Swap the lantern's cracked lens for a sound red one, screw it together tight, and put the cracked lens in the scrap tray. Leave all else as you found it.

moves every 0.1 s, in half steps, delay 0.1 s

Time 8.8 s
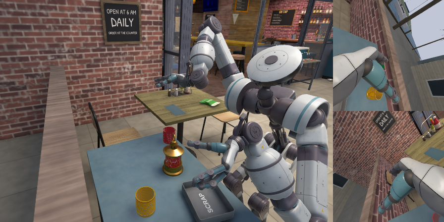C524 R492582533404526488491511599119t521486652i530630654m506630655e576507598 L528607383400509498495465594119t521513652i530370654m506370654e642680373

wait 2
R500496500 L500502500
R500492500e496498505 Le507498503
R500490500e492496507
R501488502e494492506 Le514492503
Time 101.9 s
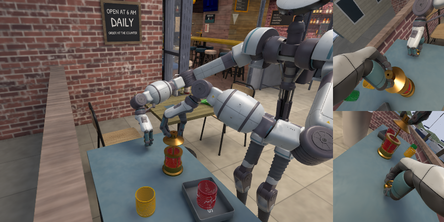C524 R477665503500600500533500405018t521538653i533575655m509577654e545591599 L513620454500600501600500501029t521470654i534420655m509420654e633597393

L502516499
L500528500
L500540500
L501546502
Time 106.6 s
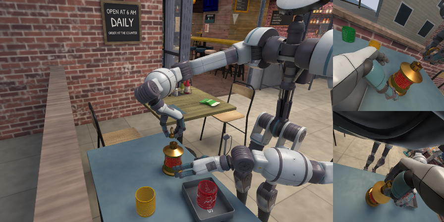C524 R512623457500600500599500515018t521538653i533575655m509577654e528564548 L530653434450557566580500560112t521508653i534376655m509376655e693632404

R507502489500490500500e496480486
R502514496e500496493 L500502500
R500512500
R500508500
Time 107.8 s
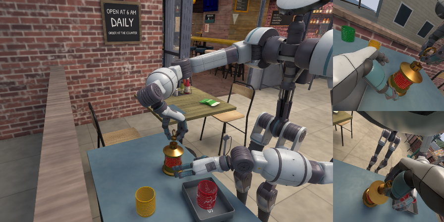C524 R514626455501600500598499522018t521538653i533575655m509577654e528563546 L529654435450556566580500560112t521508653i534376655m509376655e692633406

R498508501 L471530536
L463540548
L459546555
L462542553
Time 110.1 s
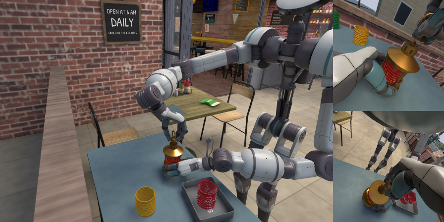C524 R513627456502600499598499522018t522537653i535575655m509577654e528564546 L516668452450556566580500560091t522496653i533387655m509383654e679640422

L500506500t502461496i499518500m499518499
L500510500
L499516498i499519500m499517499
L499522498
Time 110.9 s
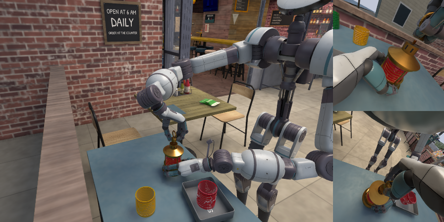C524 R514627456502600499598499522018t522537653i535575655m509577654e528564546 L517669452449555566580502560087t525494654i534388655m511385655e679640421

hold
R495502499498500501500
R493506497495500503500
R495508499
R495510499
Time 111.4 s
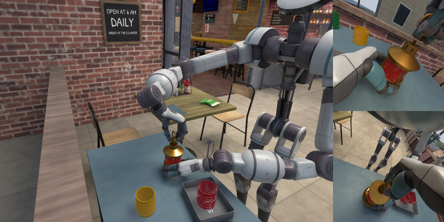C524 R514628455500600497598500522018t522537653i535575655m509577654e528564547 L517669452449555566580502560087t525494654i534388655m511385655e679640421

R495510499t502512497m499495499
R496510498
hold
hold
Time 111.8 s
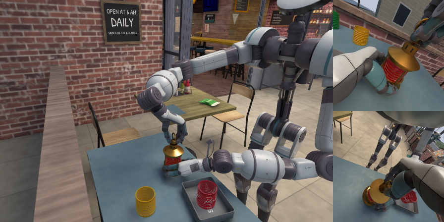C524 R513630455500600497598500522017t522538653i535575655m508576654e528565547 L517669452449555566580502560087t525494654i534388655m511385655e679640421

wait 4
R493500497
hold
hold
R495500499500524500500
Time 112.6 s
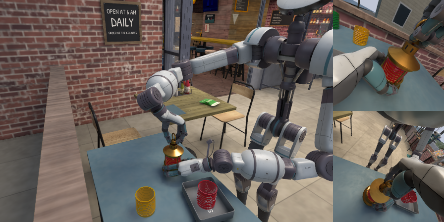C524 R513630455500600497598500522017t522538653i535576655m508576655e529565546 L517669452449555566580502560087t525494654i534388655m511385655e679640421

R495500499500552500500e496506547
R496500500500572500500
R497500502499582498500
R497500502499578498500e505512586
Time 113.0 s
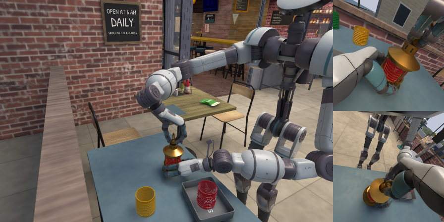C524 R513630455498600498598501481017t522539653i535576655m508576655e528568560 L517669452449555566580502560087t525494654i534388655m511385655e679640421

R497500499497562499500 L498518501
R497500499497536499500
Ri497491497
hold
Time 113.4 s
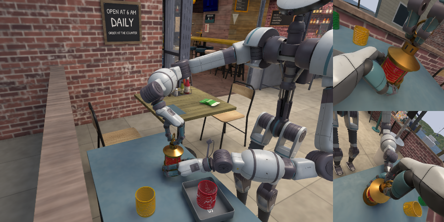C524 R513630456498600499585501447017t522539653i535576655m508576655e529569569 L516669452449555566580502560087t525494654i534388655m511385655e679640422

hold
Rt500505499i499495499m500498499
Rt500501500i501500500m501500500
Rt500499500m500501500
R497500499i500501500m500501500
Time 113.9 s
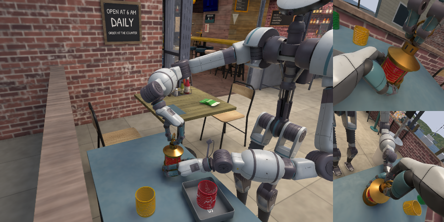C524 R513630456498600498584501446020t522537654i535577655m509577655e529569569 L516669452449555566580502560087t525494654i534388655m511385655e679640422

R501498497505502504500t500499500
R506498494509502511500t500499500i499501500m500501500
R509496492512500516500t500495499i500505499m500505499
R510494489515500517500t500492499i500509499m500508499
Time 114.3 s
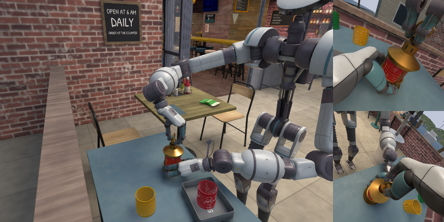C524 R514630455492600503584508446023t522535654i534578655m508578655e529568569 L516669452449555566580502560087t525494654i534388655m511385655e679640422

R512492488516500519500t500489499i500511500m500510500
R511496491514500520500i499509500m501509500e490472480
R507494491512500516500t500496500
R505494492510500513500
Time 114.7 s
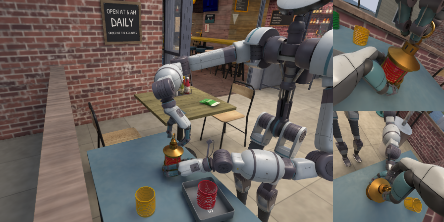C524 R516627454477596514581527448046t522524653i534591655m509590654e526561564 L516669452449555566580502560087t525494654i534388655m511385655e679640422

hold
hold
hold
hold
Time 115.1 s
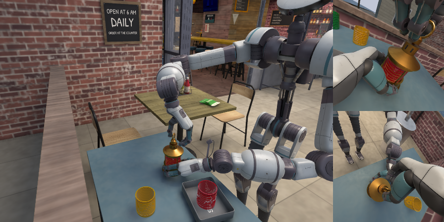C524 R516627453474595516580531449047t522524653i534591655m509591654e526560562 L516669452449555566580502560087t525494654i534388655m511385655e679640422

R497502499
hold
R500504500
hold
hold
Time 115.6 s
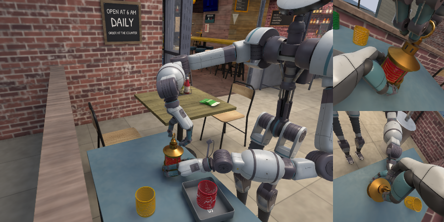C524 R517627453474595516580531449047t522524653i534591655m509591654e526560563 L516669452449555566580502560087t525494654i534388655m511385655e679640422

hold
R511502507
R527504514502498499500
R536504506
R536504490500498500500t500502500
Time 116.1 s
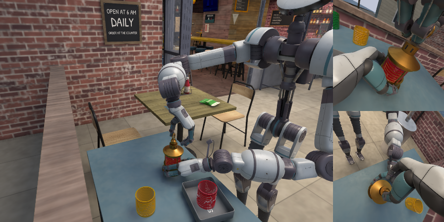C524 R521627455474595517581531450048t521523653i534591655m509591654e526561565 L516669452449555566580502560087t525494654i534388655m511385655e679640422

R527502475500496500500
R513502464t500504500
R495502461502498499500
R478504467500496500500e499494463
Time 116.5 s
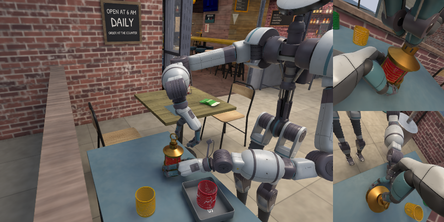C524 R526627450473595516581531451047t522525653i534591655m509591654e527562559 L516669452449555566580502560087t525494654i534388655m511385655e679640422

R464502479
R459502494500498500500
R462502514500498500500
R468504529500496500500t499497501
